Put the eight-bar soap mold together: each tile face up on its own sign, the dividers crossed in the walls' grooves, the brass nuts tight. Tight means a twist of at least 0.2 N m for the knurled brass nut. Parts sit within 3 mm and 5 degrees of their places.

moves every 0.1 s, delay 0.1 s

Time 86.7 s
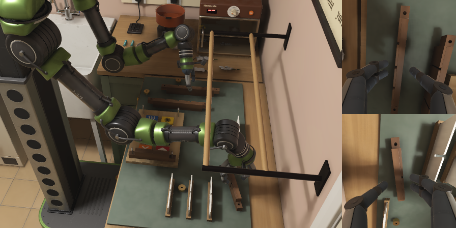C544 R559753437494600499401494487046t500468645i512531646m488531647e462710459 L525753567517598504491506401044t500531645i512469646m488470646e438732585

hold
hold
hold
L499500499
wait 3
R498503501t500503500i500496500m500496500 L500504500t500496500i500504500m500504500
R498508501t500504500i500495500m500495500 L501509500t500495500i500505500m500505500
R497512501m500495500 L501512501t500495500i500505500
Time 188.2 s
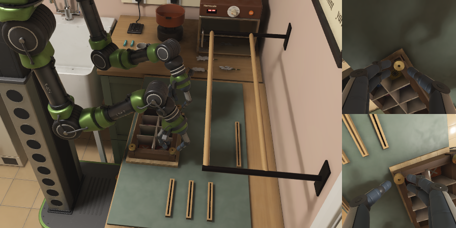C544 R505744466496600501406496534032t500475645i512524646m488523646e411720476 L511744526497600503572504431034t500526645i512475646m488475647e430719576

Re490474500 L499500500e493474504
Re491473500 Le494474504
Re492473500 Le494474503
Re492473500 Le495474503
Re493473500 Le496474503
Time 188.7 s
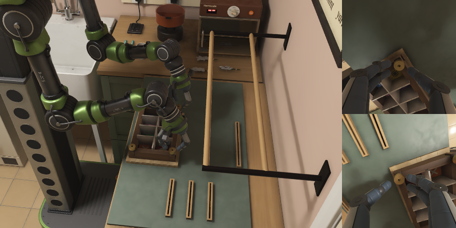C544 R505744466496600501406495534032t500475645i512524646m488523646e407709476 L511744525497600503572504431034t500526645i512475646m488475647e427708578

Re494473500 Le496474502
Re495473500 Le497473502
Re495473500 Le497473502
Re496473500 L499499501e498473501
R499499501e497475500 Le499475501
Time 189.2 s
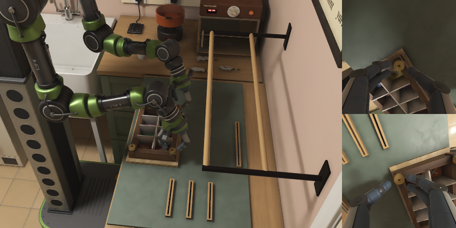C544 R505744466496600501406495534032t500475645i512524646m488523646e405698476 L511744525497600503572504431034t500526645i512475646m488475647e425697579

Re498478500 Le500478500
Re499482500 Le500482500
R499498500e499486500 Le500486500
Re499489500 L499498500
L499498500
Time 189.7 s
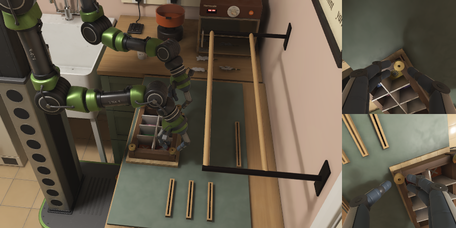C544 R505744466496600501406495534032t500475645i512524646m488523646e404691476 L511744526498600503572504431034t500526645i512475646m488475647e425690579

hold
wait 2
R499499501
R500499501 L500499501
R501499502 L501499502 B498498500
R503499503 L503499504 B496497500
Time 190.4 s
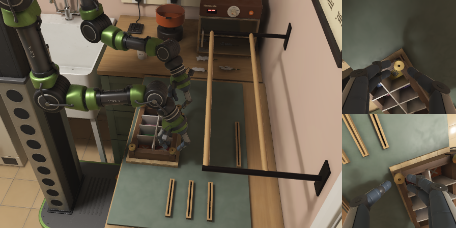C544 R505744466496600501406496534032t500475645i512524646m488523646e404690476 L511744525498600503572504431034t500526645i512475646m488475647e425689579

R504499504 L504499504 B495496500
R505499505 L505498505500500500500 B495495500
R508499507 L508499506 B494494500
R510499508 L510499508 B492493500
R512499509 L512499509 B491492500
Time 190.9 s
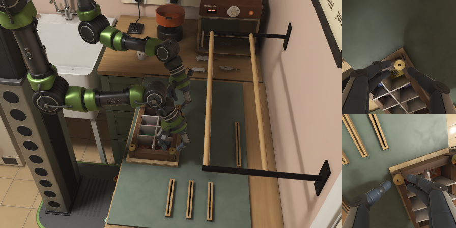C544 R504744466496600501406496534032t500475645i512524646m488523646e404690473 L511744525497600503572504430034t500526645i512475646m488475647e423689576

R512499510 L512499510 B490491500
R513499510 L513499510 B490491500
R514498511 L514499511 B489491500
R515499512 L515499512 B489490500
R516499513 L516499512 B488489500
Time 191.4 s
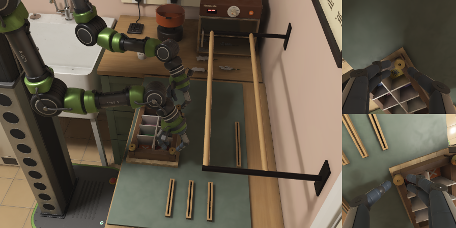C544 R504744465496600501406496534032t500475645i512524646m488523646e403689469 L510744525497600503572504430034t500526645i512475646m488475647e420688571

R516499512 L516500513 B488489500
R516499512 L517499512 B487489499
R516499513 L516499513 B488489499
R516499513 L516499513 B488489500
R517499513 L516499513 B488490500
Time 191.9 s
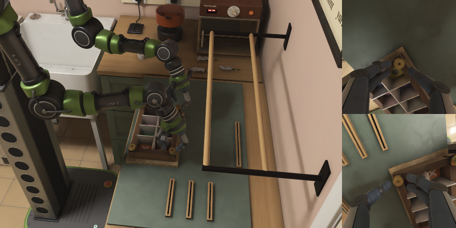C544 R504744465496600501406496535032t500475645i512524646m488523646e403688465 L510744525497600503572504430034t500526645i512475646m488475647e418687565

R517499512 L517499512 B488490500
R516499512 L515499512 B489490500
R514499512 L514499512 B489490500
R513499510 L514499511 B490491500
R512499510 L512499510 B491492500
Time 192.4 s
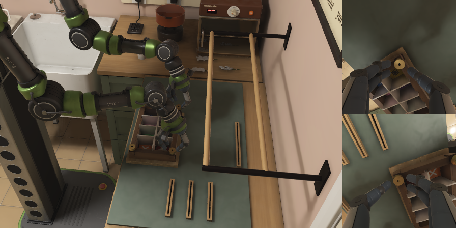C544 R504744465496600501406496535032t500475645i512524646m488523646e403686462 L510744525497600503572504430034t500526645i512475646m488475647e416686561

R511499509 L511499509 B492493500
R510499509 L510499508 B493494500
R509499507 L508499507 B494495500
R507499506 L507500506 B495495500
R505499504 L505499505 B496496500
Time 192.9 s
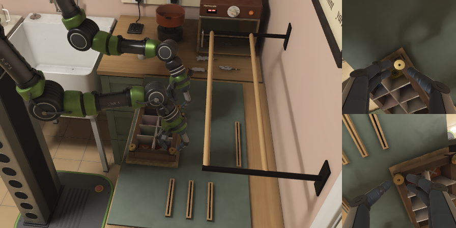C544 R504744466496600501406495535032t500475645i512524646m488523646e404685460 L511744525497600503572504430034t500526645i512475646m488475647e416685558

R503499503 L503499503 B497498500
R502499502
hold
hold
L500499501
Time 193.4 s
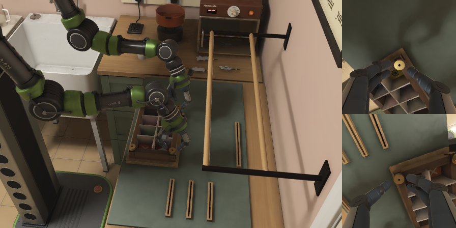C544 R505744466496600501406496535032t500475645i512524646m488523646e405684460 L511744526497600503572504430034t500526645i512475646m488475647e416684558

hold
L499499500
hold
hold
hold
R499500500500498500500t500501500 L499500500500498500500m500501500
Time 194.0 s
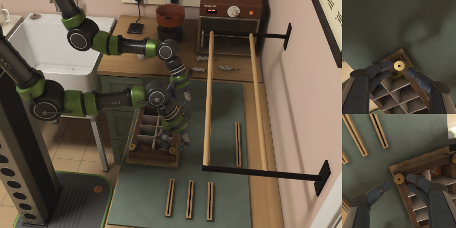C544 R505744466496600501406496535032t500475645i512524646m488523646e404684460 L511744526497600503572504430034t500526645i512475646m488475647e416684558

R499504500500489500500t500502500i500499500m500499500 L499504500500487500500t500499500i500501500
R498508500500479499500t500507498i500495499m500495499 L499508499500477500500t500494499i500505499m500505499
R498512499500476499500t500502500i500498500m500498500 L499512499500474500500t500499500i500501500m500501500
R498512499501480499500t500499500m500500501 L500512498500478500500t500494499i500505499m500505499
R499511499501488499500t500497501i500501501m500502501 L500511499500486500500t500501501i500499501m500499501
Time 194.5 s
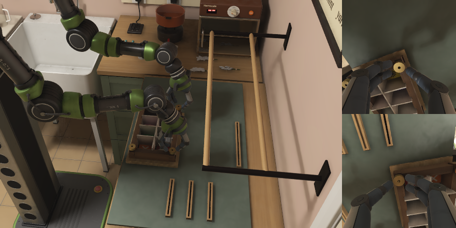C544 R504747466496600500401496512026t500478645i512522646m488521646e403685459 L511747525496600502587504451028t500523645i512478646m488478646e415685557

R499508500 L500508500t500496499i500503499m500503499
R499505500500498500500 L499505501t500502501i500499501m500498501
Lm500499500
hold
hold
